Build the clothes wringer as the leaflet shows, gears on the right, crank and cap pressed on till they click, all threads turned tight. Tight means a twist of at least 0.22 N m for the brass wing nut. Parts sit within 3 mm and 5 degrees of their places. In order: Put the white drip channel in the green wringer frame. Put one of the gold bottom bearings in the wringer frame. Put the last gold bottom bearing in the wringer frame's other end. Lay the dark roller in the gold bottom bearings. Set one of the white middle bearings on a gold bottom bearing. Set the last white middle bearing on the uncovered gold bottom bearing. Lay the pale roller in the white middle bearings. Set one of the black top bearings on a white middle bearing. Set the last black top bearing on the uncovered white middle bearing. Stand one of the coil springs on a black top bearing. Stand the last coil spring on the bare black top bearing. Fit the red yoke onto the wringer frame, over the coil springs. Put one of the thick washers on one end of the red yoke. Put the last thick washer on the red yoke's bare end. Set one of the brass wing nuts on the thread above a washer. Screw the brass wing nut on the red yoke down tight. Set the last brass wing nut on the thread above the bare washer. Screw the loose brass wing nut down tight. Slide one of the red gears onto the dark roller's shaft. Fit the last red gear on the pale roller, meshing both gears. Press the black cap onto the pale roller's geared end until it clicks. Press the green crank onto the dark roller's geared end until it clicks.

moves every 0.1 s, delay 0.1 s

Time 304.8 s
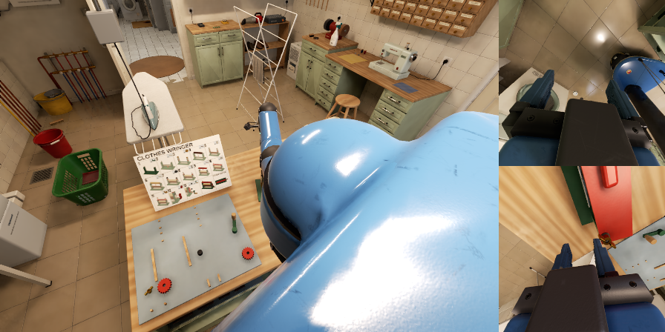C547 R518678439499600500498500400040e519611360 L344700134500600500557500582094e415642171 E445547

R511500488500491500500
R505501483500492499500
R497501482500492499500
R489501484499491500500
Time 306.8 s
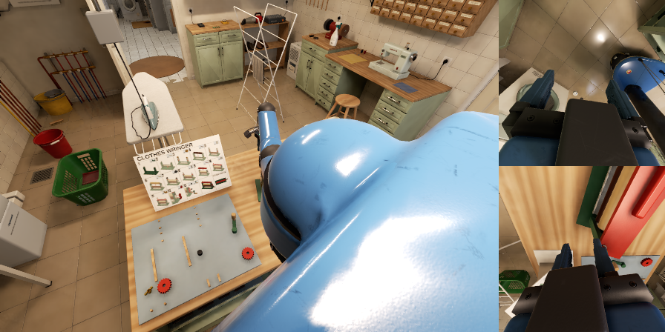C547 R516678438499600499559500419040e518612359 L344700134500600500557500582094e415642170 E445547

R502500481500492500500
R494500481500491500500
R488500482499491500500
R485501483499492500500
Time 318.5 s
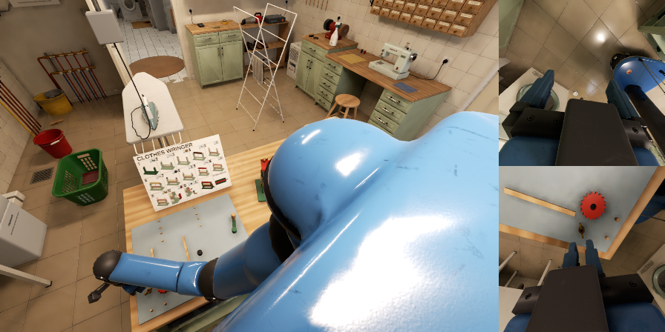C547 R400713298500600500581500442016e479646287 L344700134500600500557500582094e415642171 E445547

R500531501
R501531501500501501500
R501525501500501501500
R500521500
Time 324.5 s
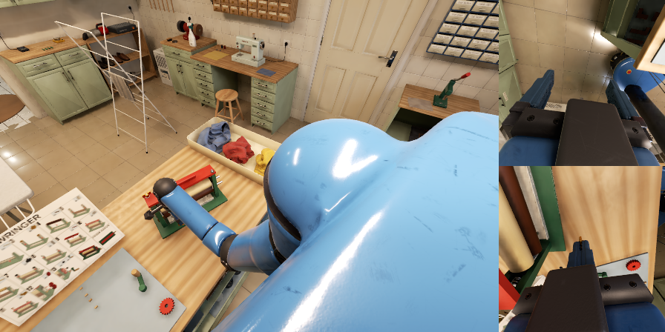C547 R428698355500600500571500430003e491648305 L344700134500600500557500582094e416642171 E445547

hold
hold
hold
E501500
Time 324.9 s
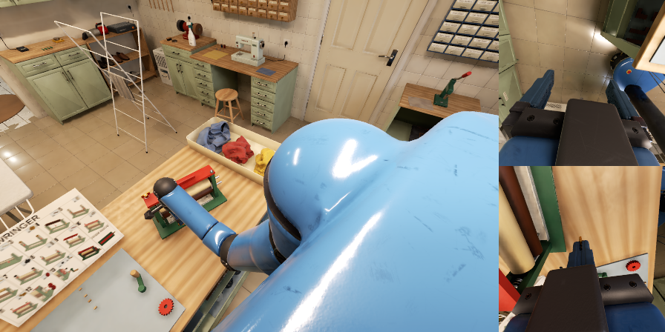C547 R428698355499600500571500430003e490648305 L344700134500600500557500582094e415642171 E445547

E515504
E544510
E578519
E606526
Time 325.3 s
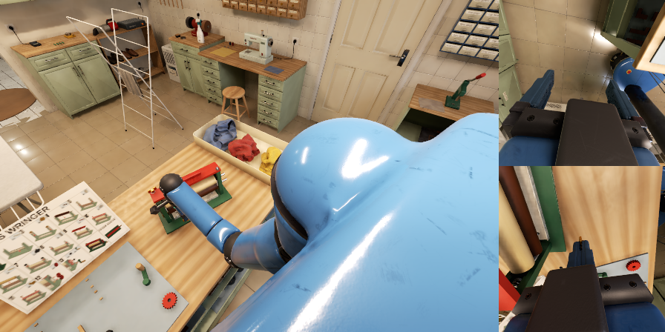C548 R436698359500600500566500425003e495647305 L338699145500600500562500578094e412641176 E449548

E621529
E619529
E599524
E566516
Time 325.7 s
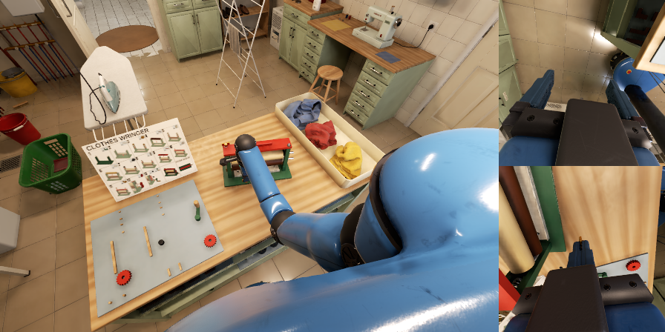C555 R504696376500600500523500403003e531645301 L317697232500600500592500540094e397639226 E477555

hold
hold
hold
hold
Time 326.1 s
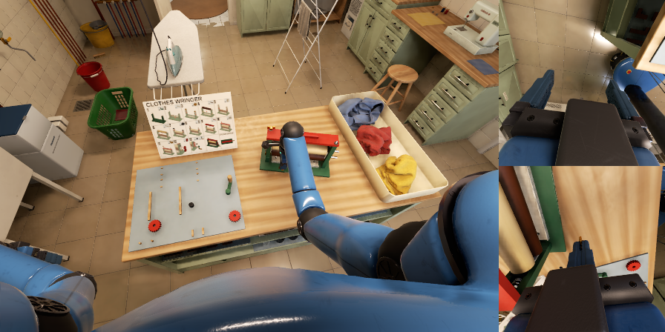C558 R536695372500600500501500400003e545644292 L321696274500600500598500518094e398638250 E490558

hold
hold
R512489504501501500500
R524478509502502500500
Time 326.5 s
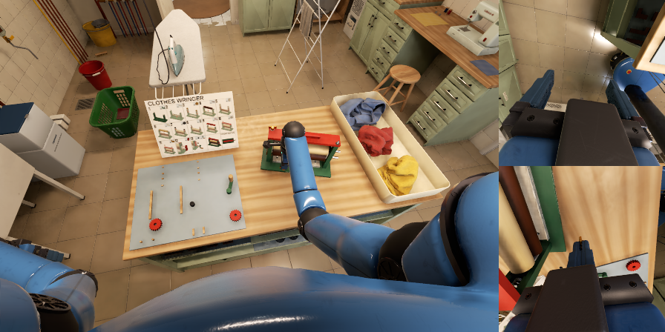C558 R537694372500600500500500400003e546644292 L322696275500600500598500518094e398638250 E490558

R532472512502502500500
R535471513501502500500
R537472513501503500500
R539475514501503499500
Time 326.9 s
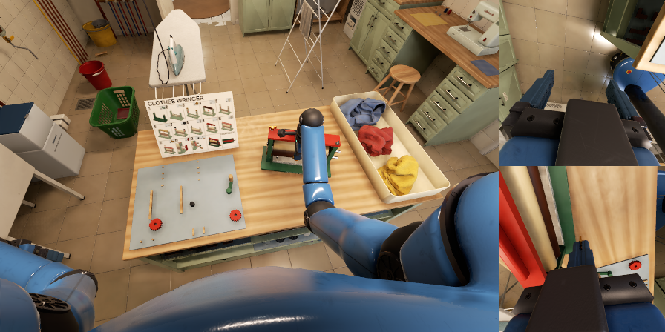C558 R551682377499600503497503400003e550642297 L322696275500600500598500518094e398638251 E490558

R540478514501503499500
R541480514500503500500
R543483515499503500500
R545487515499503500500
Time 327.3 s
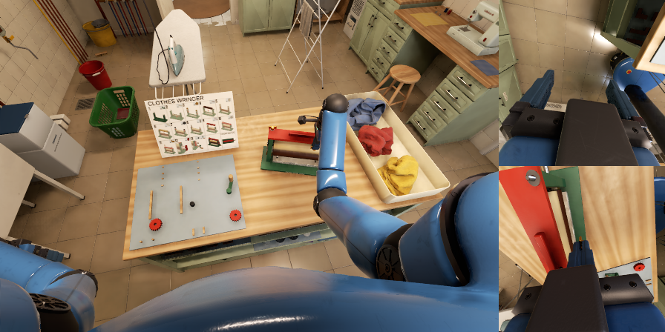C558 R570672384500600504492504400003e557637305 L322696275500600500598500518094e398638250 E490558

R545491515499503500500
R543493515498503500500
R537495513498503500500
R528497509
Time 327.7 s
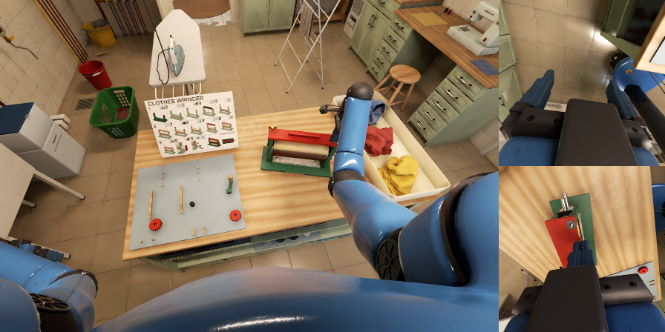C558 R589669391499600501487501401003e566628314 L322696275500600500598500518094e398638250 E490558

R515499505500501499500
hold
R500499500
hold
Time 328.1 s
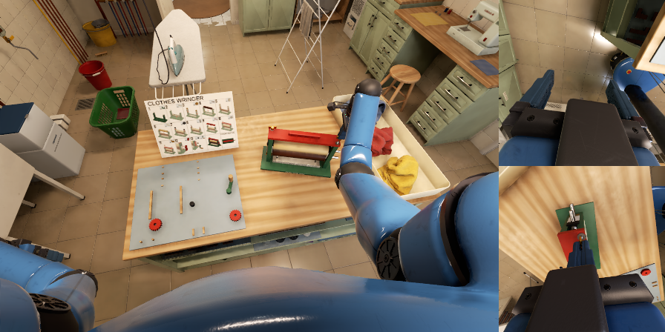C558 R595668393500600500486500401003e570624318 L322696275500600500598500518094e398638250 E490558

hold
hold
R501500500
hold
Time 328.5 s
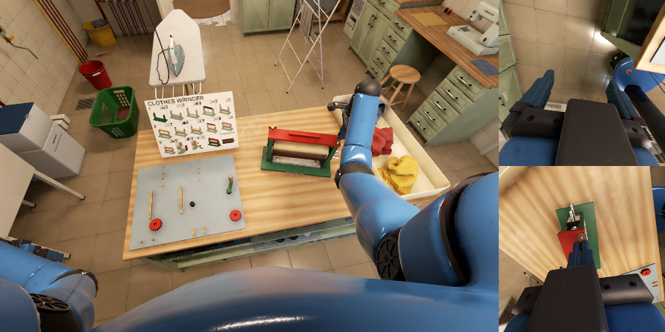C558 R595668393500600500486500401003e571624318 L322696275500600500598500518094e398638250 E490558

hold
hold
R500505500
R500510500500499501500
R500511500
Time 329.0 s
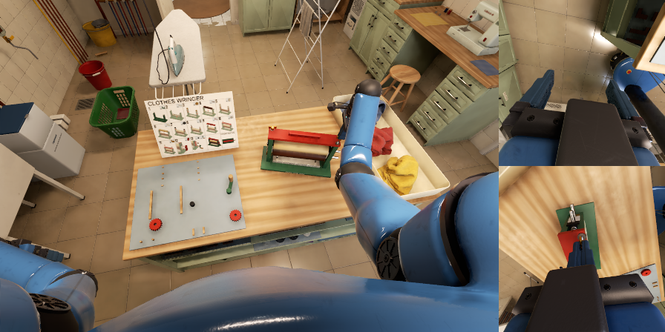C558 R595669393500600500486500401003e571624318 L322696275500600500598500518094e398638251 E490558

R500508500
R500504500
hold
hold
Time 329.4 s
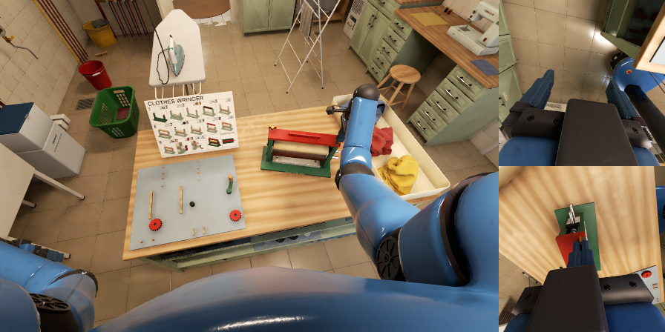C558 R595673393499600500487500401003e571624317 L322696275500600500598500518094e398638250 E490558

hold
R500500499
R500501499
R500502500
R500503500
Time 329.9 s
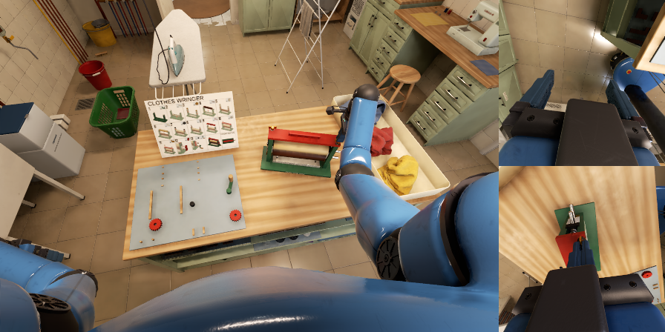C558 R595673393499600500487500401003e571624317 L322696275500600500598500518094e398638250 E490558

R500503500
R500502499499512500500
R500501499499534500500
R500501499499548500500
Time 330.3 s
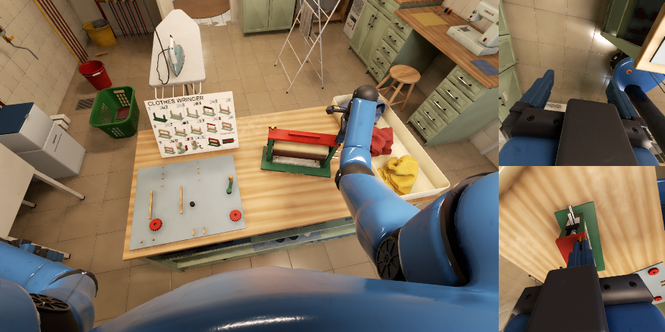C558 R595674393499600500472500404003e571624317 L322696275500600500598500518094e398638251 E490558

R500501499499552500500
R500501499500553500500
R500501499500553500500
R500501499499540500500
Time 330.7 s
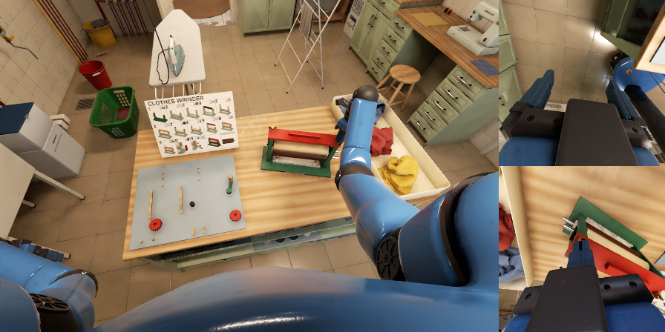C558 R595674393499600501411500454003e571624317 L322696275500600500598500518094e398638250 E490558

R500501499499519500500
hold
hold
R500501499499499500537
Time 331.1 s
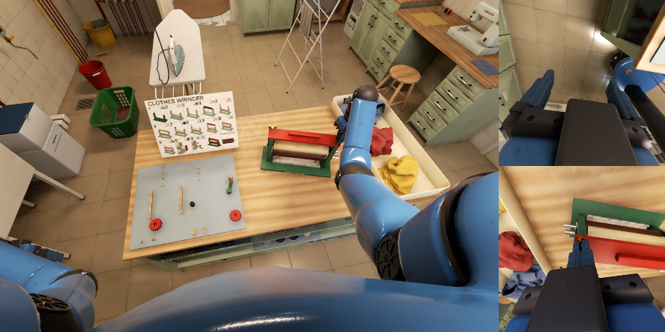C558 R595674393499600501402499479003e571624317 L322696275500600500598500518094e398638250 E490558

hold
hold
hold
hold
hold
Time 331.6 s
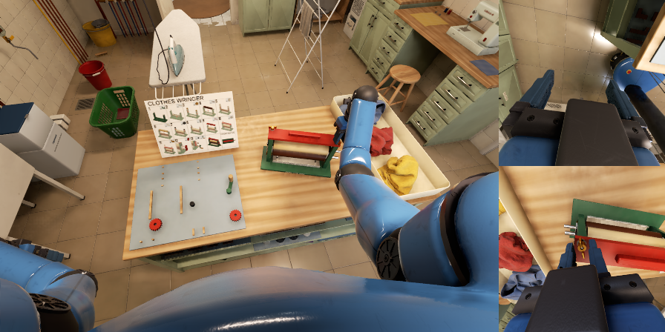C558 R595675393499600500402499479033e571624317 L322696275500600500598500518094e398638250 E490558

hold
R503499501
R506498503
R503498510501497500500
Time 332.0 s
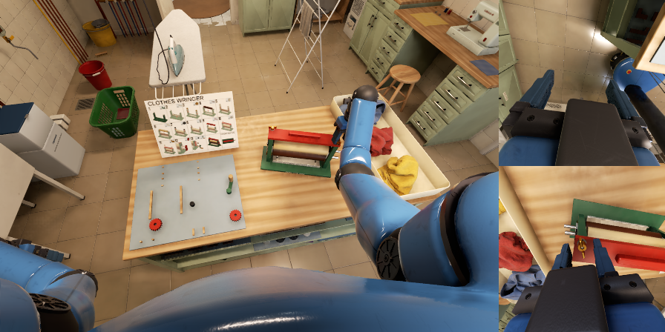C558 R595675393499600500402499478040e571624318 L322696275500600500598500518094e398638250 E490558

R499500517501493500500
R502500518500491500500
R509499515500492500500
R514499510500492500500
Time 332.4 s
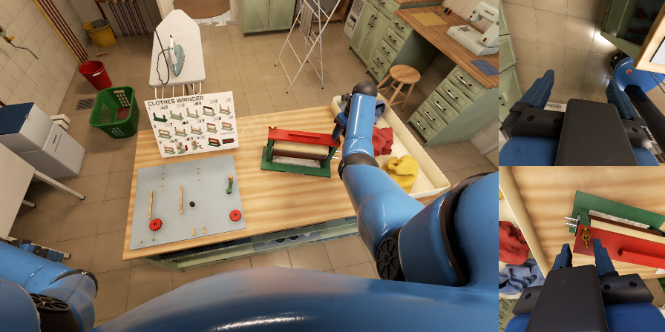C558 R596674399499600500405499470040e572617323 L322696275500600500598500518094e398638251 E490558

R516500505500491500500
R516499497501491500500
R514500489501492499500
R511500485500492499500
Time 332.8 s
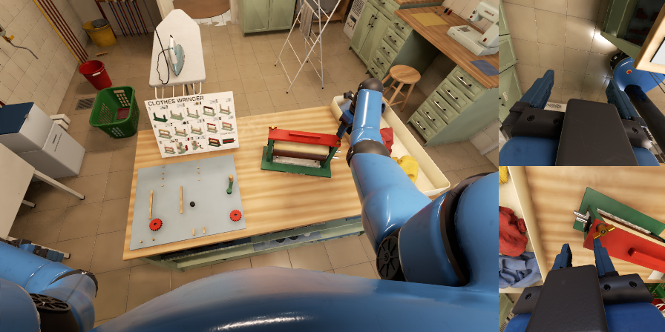C558 R603674401499600500410499457040e576612326 L322696275500600500598500518094e398638250 E490558

R509500483500492500500
R505500482500492500500
R499500484500491500500
R491500486499491500500
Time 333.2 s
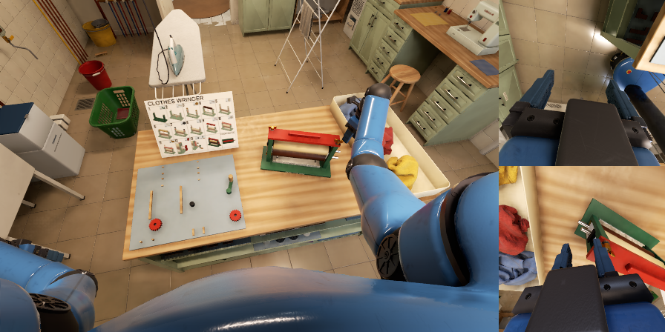C558 R606674395499600501415500447040e577619320 L322696275500600500598500518094e398638250 E490558

R485501490499492500500
R482501498500492500500
R481500505500491500500
R482499511500491500500
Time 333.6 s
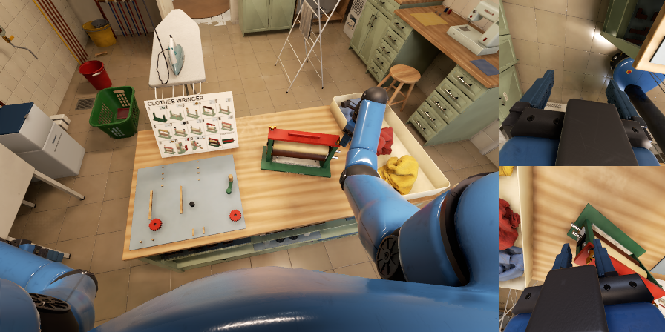C558 R601674391499600501423500436040e573624316 L322696275500600500598500518094e398638250 E490558

R484499515500492500500
R485499517500492501500
R489500517500492500500
R498500518500492500500
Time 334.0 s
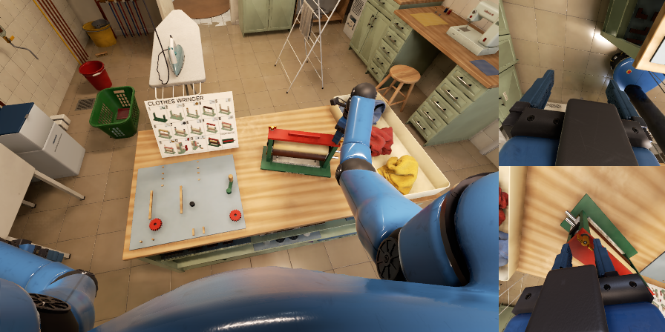C558 R594674397499600500432499426040e571621321 L322696275500600500598500518094e398638251 E490558

R505499517500491500500
R512499512501491500500
R516499507501492500500
R517499500500492500500
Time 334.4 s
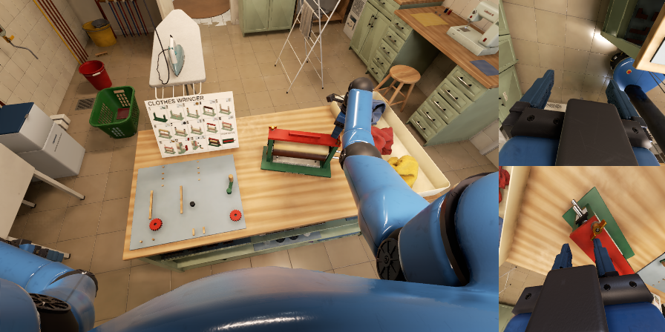C558 R595674403499600500443499418041e572612327 L322696275500600500598500518094e398638251 E490558

R516500494500492500500
R517500490500492500500
R515500488500491500500
R509500486501491500500
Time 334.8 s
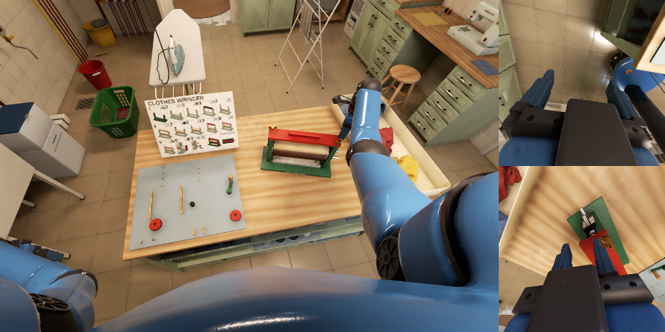C558 R602674402499600500454499411040e576611326 L322696275500600500598500518094e398638250 E490558

R501501484500492500500
R493500484499492499500
R488500485499492499500
R483500492500491500500
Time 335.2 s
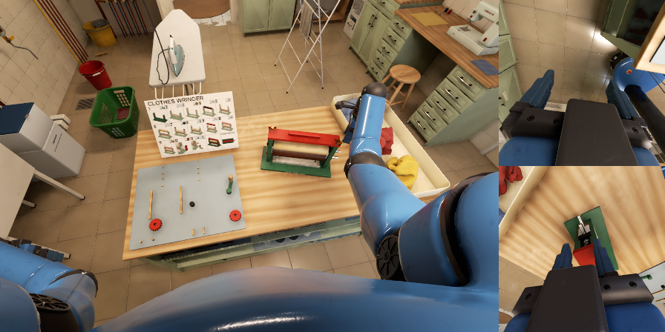C558 R603674396499600500466500406040e575619321 L322696275500600500598500518094e398638250 E490558

R479500500500491500500
R478500504500492500500
R478500505500492501500
R481500509500492501500
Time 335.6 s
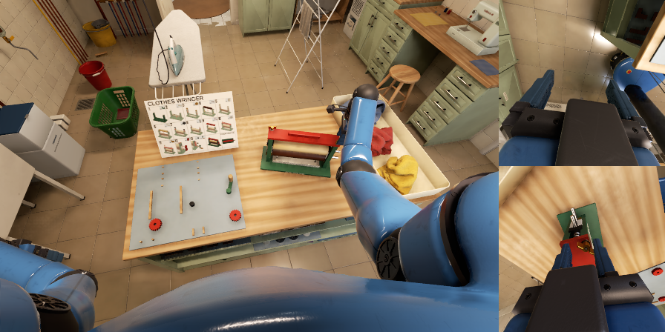C558 R595675395500600500478500402040e570623319 L321696275500600500598500518094e397638251 E490558

R486499513500492500500
R493499516500491500500
R501499518500491500500
R508499515500492500500
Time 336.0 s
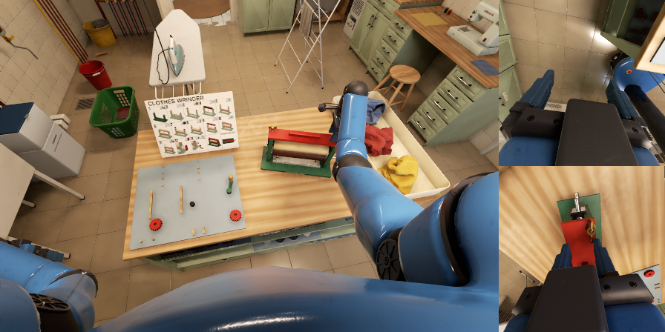C558 R589675400499600500492500400041e569619323 L322696275500600500598500518094e398638251 E490558

R514499509501492500500
R517500504501492500500
R519500501500492500500
R519500498500492500500
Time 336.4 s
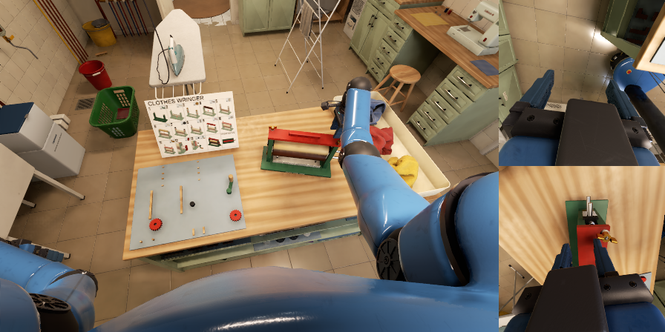C558 R594674404499600500504500400040e572612327 L322696275500600500598500518094e398638250 E490558

R516500495500491500500
R511500488500491500500
R505500483500492500500
R497500482500492500500
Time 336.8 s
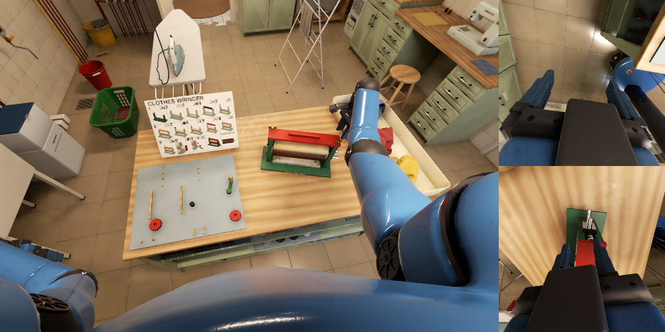C558 R600674402499600500518500402040e575612326 L322696275500600500598500518094e398638250 E490558

R490500483500492500500
R484500487500491500500
R480500491500491500500
R478500493499492500500
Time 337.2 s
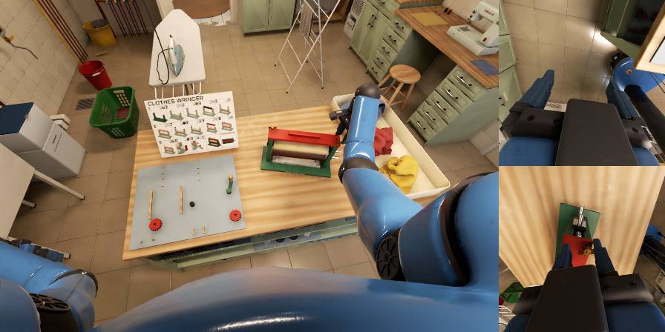C558 R597674395499600501530501405040e572622319 L322696275500600500598500518094e398638250 E490558

R478500495499492500500
R482500503500492500500
R486500510500492500500
R491500515500491500500
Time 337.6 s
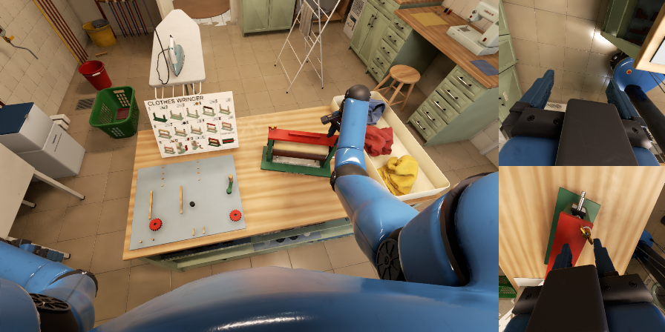C558 R588675394500600500542500409041e568625318 L322696275500600500598500518094e398638251 E490558

R496500517500491500500
R504499515500492500500
R511499513501492500500
R515499512501491500500
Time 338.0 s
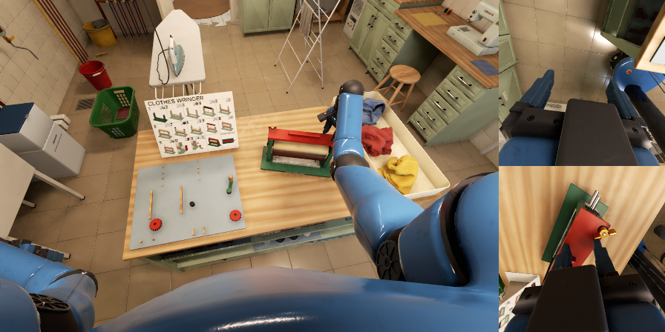C558 R586675400500600499554499416041e567619323 L322696275500600500598500518094e398638251 E490558

R516499510500491500500
R516500503500492500500
R516500496501492500500
R514500489500492500500
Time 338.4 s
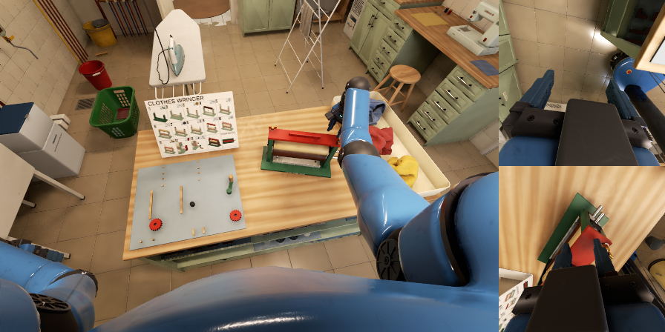C558 R593675404500600499564500423040e571612327 L322696275500600500598500518094e398638250 E490558

R510500485500492500500
R502500482500491500500
R494500480500491500500
R488500481500492500500
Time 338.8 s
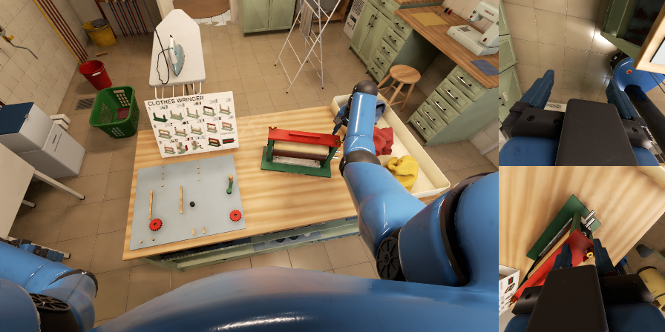C558 R597675398499600500574500433040e572618322 L322696275500600500598500518094e398638250 E490558

R486500482499492500500
R484500485499492500500
R486500491500492500500
R503500502500495500500
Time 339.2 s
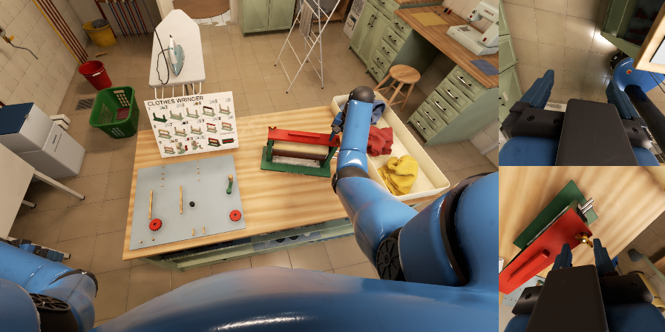C558 R591675391500600500582500442040e568627315 L322696275500600500598500518094e398638251 E490558

R520500510
R518500509
hold
hold
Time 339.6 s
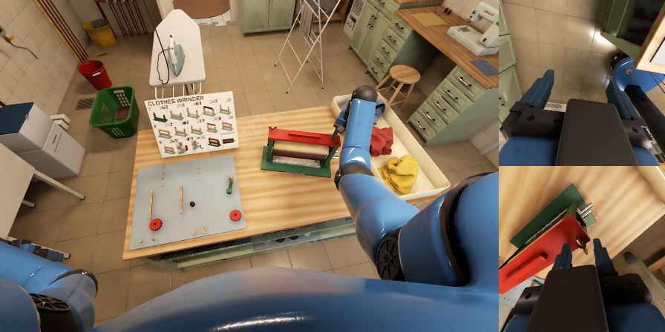C558 R595675393500600500584500446040e571624317 L322696275500600500598500518094e398638250 E490558

hold
hold
hold
hold
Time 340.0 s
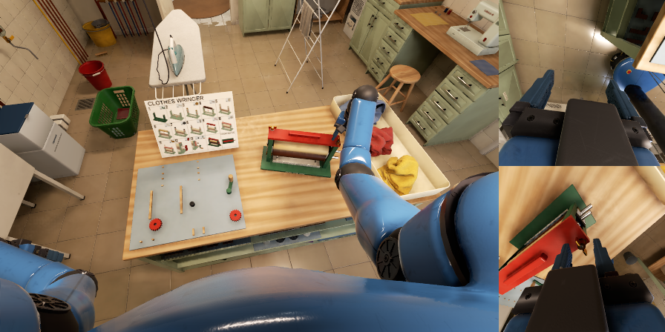C558 R595675393500600500584500446040e571624318 L322696275500600500598500518094e398638251 E490558

R500500500
R500500500
hold
hold
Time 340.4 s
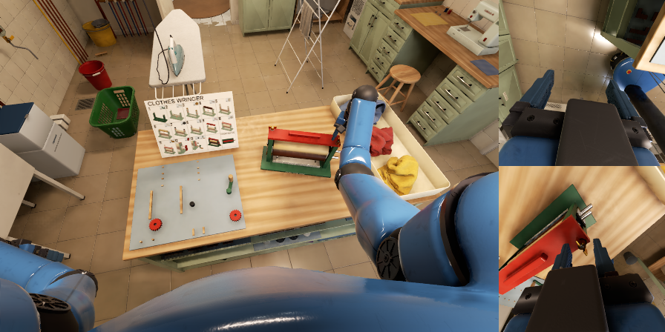C558 R595675393500600500584500446040e570624317 L322696275500600500598500518094e398638250 E490558

R500499500500500500460
hold
hold
hold
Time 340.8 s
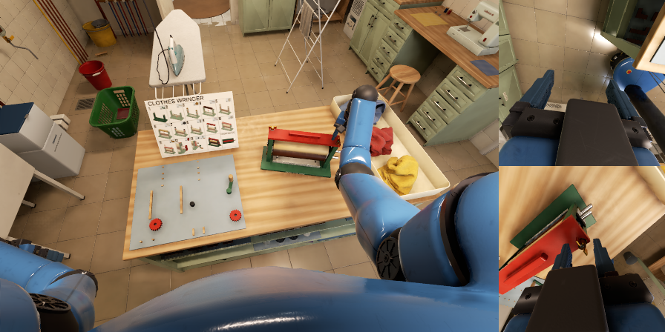C558 R595675393500600500584500446040e571624318 L322696275500600500598500518094e398638251 E490558

hold
hold
hold
hold
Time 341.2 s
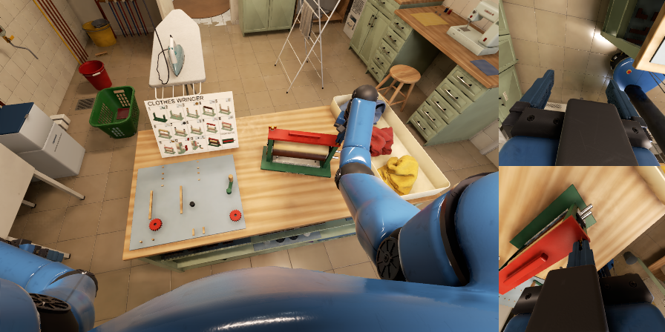C558 R595675393500600500584500446003e571624317 L322696275500600500598500518094e398638250 E490558

R500500499500503500500
R500500499500520500500
R500500499500538500500
R500500499500546500500
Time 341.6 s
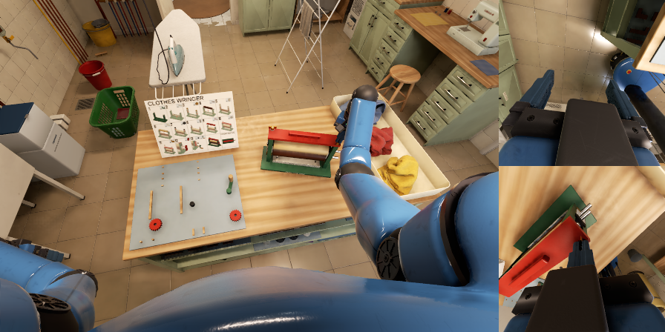C558 R595675393500600500576500435003e571624317 L322696275500600500598500518094e398638250 E490558

R500500499500547500500
R500500499500547500500
R500499499500548500500
R500499500500548500500
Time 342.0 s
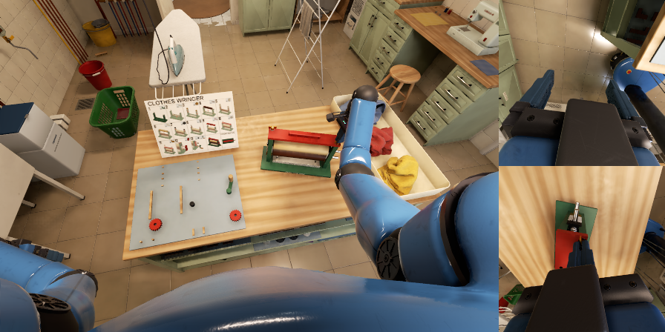C558 R595675393499600500515500401003e571624317 L322696275500600500598500518094e398638250 E490558

R500499500500547500500
R500499500500548500500
R500499500500545500500
R500499500500528500500
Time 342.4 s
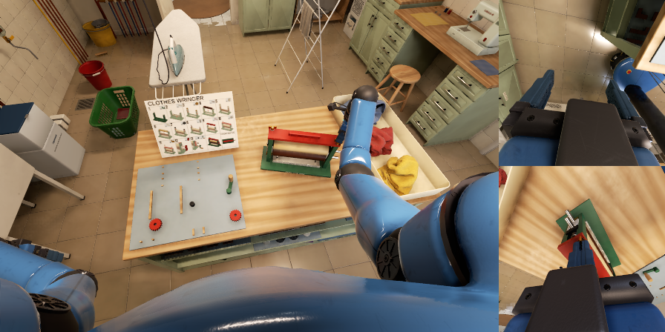C558 R595675393499600500445500416003e571624317 L322696275500600500598500518094e398638250 E490558

R500499500500510500500
hold
hold
R500499500500502500513
hold
